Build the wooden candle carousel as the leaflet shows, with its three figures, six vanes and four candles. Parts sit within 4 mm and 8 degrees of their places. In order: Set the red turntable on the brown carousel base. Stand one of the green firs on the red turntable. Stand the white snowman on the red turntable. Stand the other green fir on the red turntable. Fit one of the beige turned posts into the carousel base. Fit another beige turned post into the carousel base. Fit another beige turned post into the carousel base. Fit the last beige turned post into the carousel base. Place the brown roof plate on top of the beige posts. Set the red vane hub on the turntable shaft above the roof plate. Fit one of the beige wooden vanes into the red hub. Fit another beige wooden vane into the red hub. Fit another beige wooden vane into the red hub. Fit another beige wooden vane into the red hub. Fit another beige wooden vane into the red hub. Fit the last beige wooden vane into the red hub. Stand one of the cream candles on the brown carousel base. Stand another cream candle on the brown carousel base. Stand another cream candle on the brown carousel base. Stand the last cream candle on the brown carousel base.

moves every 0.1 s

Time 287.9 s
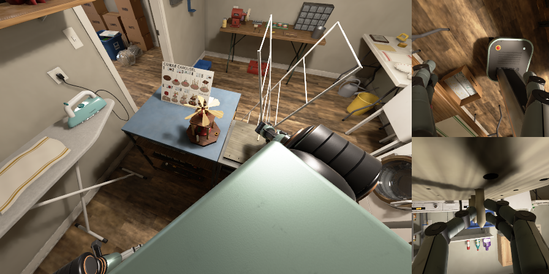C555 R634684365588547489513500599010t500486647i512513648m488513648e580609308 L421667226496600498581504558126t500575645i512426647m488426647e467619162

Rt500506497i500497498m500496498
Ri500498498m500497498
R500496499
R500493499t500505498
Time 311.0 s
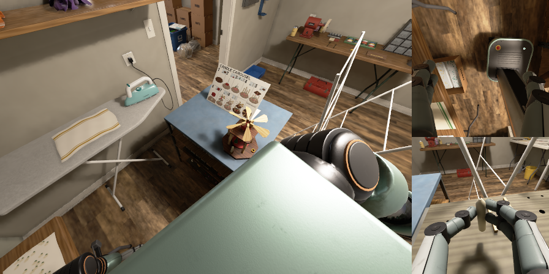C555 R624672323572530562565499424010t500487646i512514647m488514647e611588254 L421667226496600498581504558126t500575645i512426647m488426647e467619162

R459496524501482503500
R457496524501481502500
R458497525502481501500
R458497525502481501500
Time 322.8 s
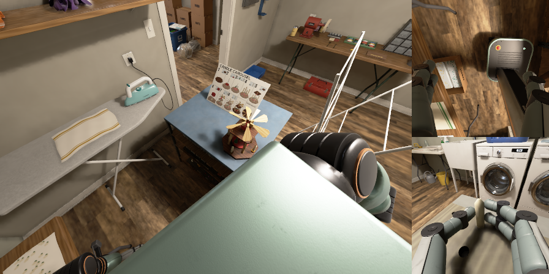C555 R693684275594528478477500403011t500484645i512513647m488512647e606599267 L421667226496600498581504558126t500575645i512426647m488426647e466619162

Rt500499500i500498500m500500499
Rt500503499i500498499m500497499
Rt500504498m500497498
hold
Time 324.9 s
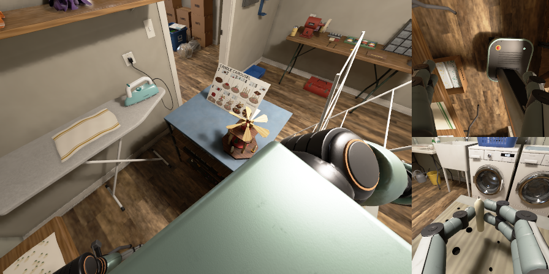C555 R675672280590529468468494405010t500485645i512512646m488512647e616581271 L421667226496600498581504558126t500575645i512426647m488426647e466619162

R445496513496506505500
R445496513496505507500
R445495513496504508500
R446494512497503509500
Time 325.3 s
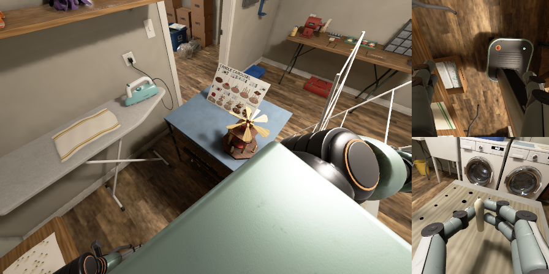C555 R652671285584536460463485408010t500485645i512512646m488512647e617578278 L421667226496600498581504558126t500575645i512426647m488426647e467619162

R445495512497502510500
R445494511497501511500
R445494511498501512500
R446494510499500512500
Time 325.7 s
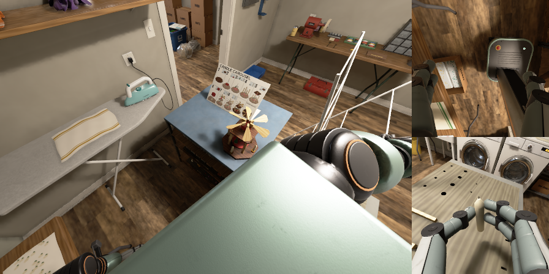C555 R628669290577548457465476410010t500485645i512512646m488512647e617575286 L421667226496600498581504558126t500575645i512426647m488426647e467619162

R446494510499500513500
R447493510500500513500
R447493511500499513500
R446492511501499514500
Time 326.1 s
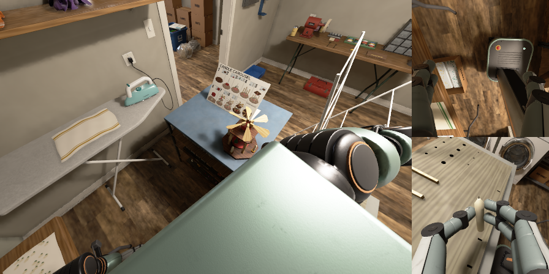C555 R605667295567561458472469409010t500485645i512512646m488512647e615575293 L421667226496600498581504558126t500575645i512426647m488426647e467618162

R446492510501500515500
R447492510502501515500
R448492510502501515500
R448492509502501516500
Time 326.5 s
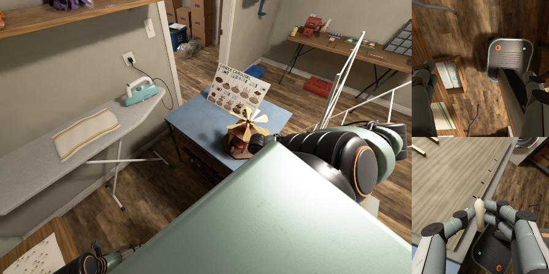C555 R582664300552576460479466408010t500485645i512512646m488512647e613577297 L421667226496600498581504558126t500575645i512426647m488426647e467618162

R446491509503502516500
R447491510503502516500
R448491510503503517500
R448491510503503517500
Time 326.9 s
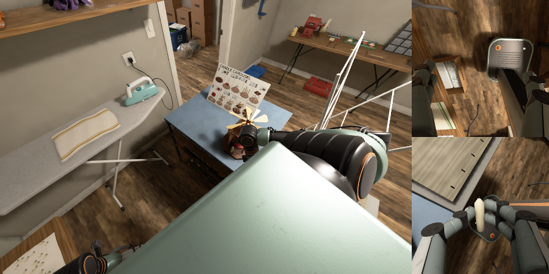C555 R558660305530588463484466407010t500485645i512512646m488512647e610584298 L421667226496600498581504558126t500575645i512426647m488426647e467618162

R448491511504503517500
R447491510504504518500
R448491510504505518500
R449491510504505518500
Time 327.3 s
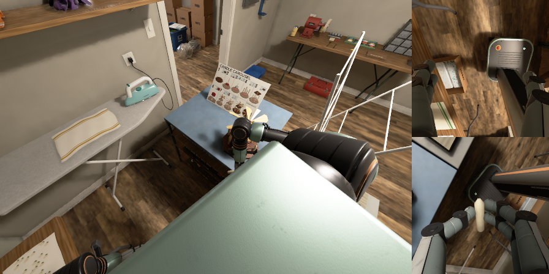C555 R535656310504594467488468406010t500485645i512512646m488512647e604595296 L421667226496600498581504558126t500575645i512426647m488426647e467618162

R449490510503505517500
R452491509503505517500
R456492508503505516500
R468494506502504511500
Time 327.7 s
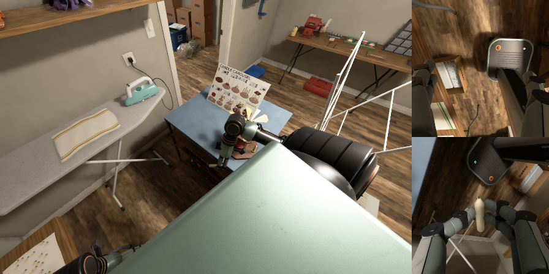C555 R514653315479594472489469406010t500485645i512512646m488512647e595607292 L421667226496600498581504558126t500575645i512426647m488426647e467618162

R480495504502502507500
R491497501501501504500
hold
R500500499
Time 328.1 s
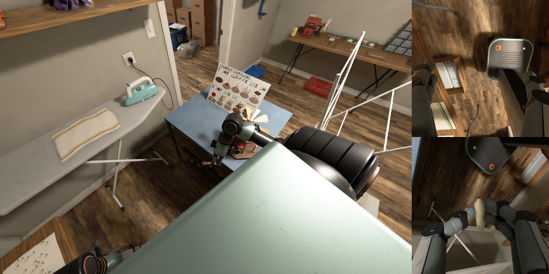C555 R508651316472592474489470405010t500485645i512512646m488512647e592609291 L421667226496600498581504558126t500575645i512426647m488426647e467618162

hold
hold
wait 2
R501500499
hold
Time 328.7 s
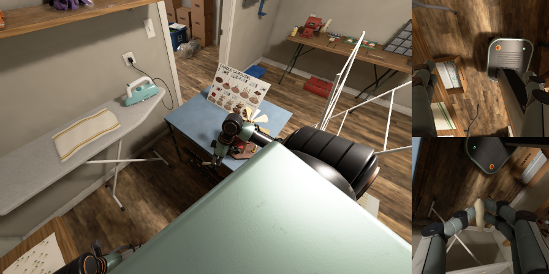C555 R508652316472592474489470405010t500485645i512512646m488512647e592610291 L421667226496600498581504558126t500575645i512426647m488426647e467618162

hold
R500499499
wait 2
B502500500
B508498502
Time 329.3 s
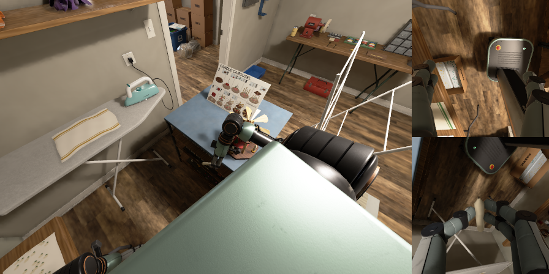C555 R508652316472592474489470405010t500485645i512512646m488512647e592609291 L421667226496600498581504558126t500575645i512426647m488426647e467619162

B516496504
B525495506
B534493507
B542491509
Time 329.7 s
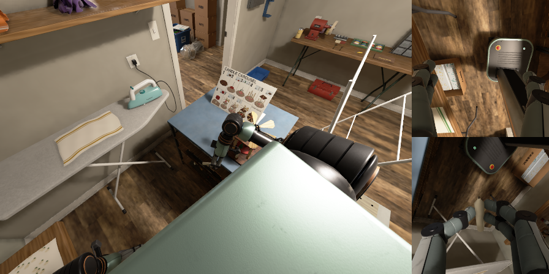C555 R508652317472592474489470405010t500485645i512512646m488512647e592610289 L421667227496600498581504558126t500575645i512426647m488426647e467619161

B548490511
B553490512
B560488514
B562487515
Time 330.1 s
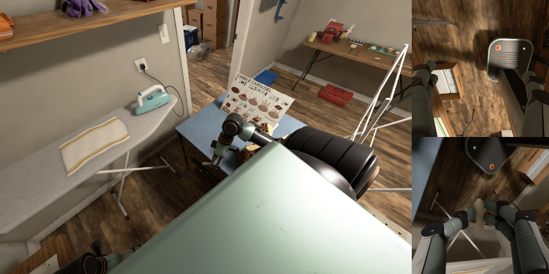C555 R508652316472592474489470405010t500485645i512512646m488512647e593609288 L421667227496600498581504558126t500575645i512426647m488426647e468619160

B566487515
B567487515
B569486516
B569486516
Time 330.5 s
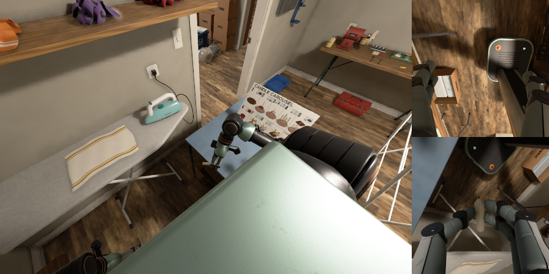C555 R508652316472592474489470405010t500485645i512512646m488512647e594609287 L421667226496600498581504558126t500575645i512426647m488426647e468619159

B566487515
B563487514
B559488514
B555489513
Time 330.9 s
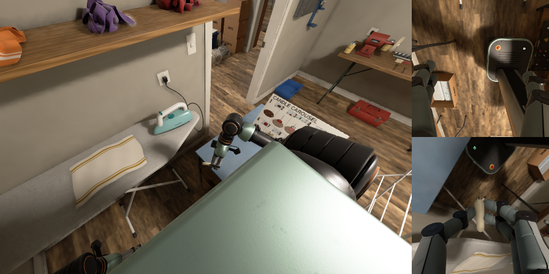C555 R508652316472592474489469405010t500485645i512512646m488512647e594609287 L421667226496600498581504558126t500575645i512426647m488426647e468618159

B550490511
B544491510
B537493508
B528494506
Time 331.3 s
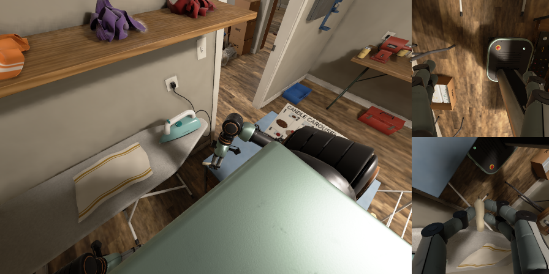C555 R509652315472592473489469406010t500485645i512512646m488512647e593609288 L422667226497600498581504558126t500575645i512426647m488426647e468618159

B520495505
B511497503
hold
hold
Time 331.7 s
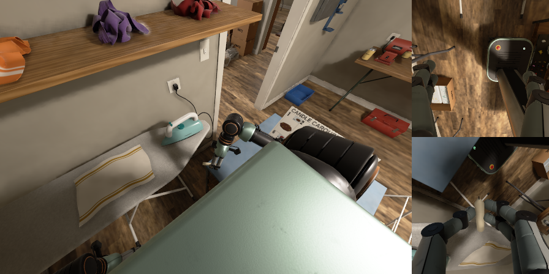C555 R509652315472592474489469405010t500485645i512512646m488512647e592609290 L421667226496600498581504558126t500575645i512426647m488426647e467618161

hold
hold
hold
hold
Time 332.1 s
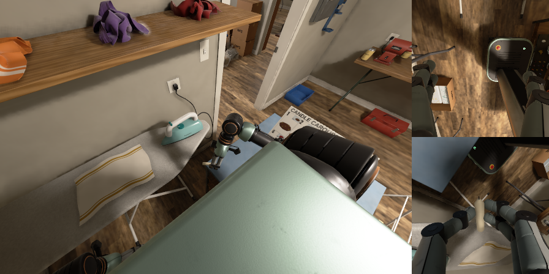C555 R508652316472592474489470405010t500485645i512512646m488512647e592609291 L421667226496600498581504558126t500575645i512426647m488426647e467618162

hold
hold
R506500497498500498500
R514502495496500496500
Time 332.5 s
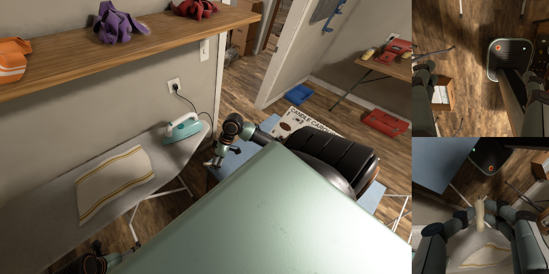C555 R510652316474592472488468406010t500485645i512512646m488512647e592609291 L421667226496600498581504558126t500575645i512426647m488426647e467619162

R526505493493501493500
R537508490489502490500
R544509488487502487500
R546509487487503486500
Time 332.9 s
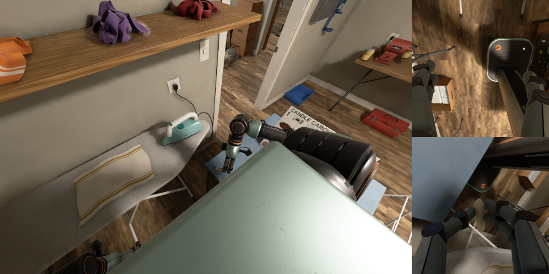C555 R526656311487590458479456413010t500485645i512512646m488512647e602596297 L421667226496600498581504558126t500575645i512426647m488426647e467618162

R545509487487504486500
R544509487488505486500
R545509488488505485500
R543508488488505485500
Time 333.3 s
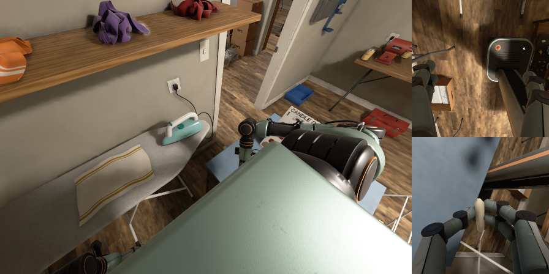C555 R546660305501581442463447424010t500485645i512512646m488512647e608583302 L421667226496600498581504558126t500575645i512426647m488426647e467618162

R545508487489505485500
R546508487489506485500
R547508487490506484500
R548507487491506484500
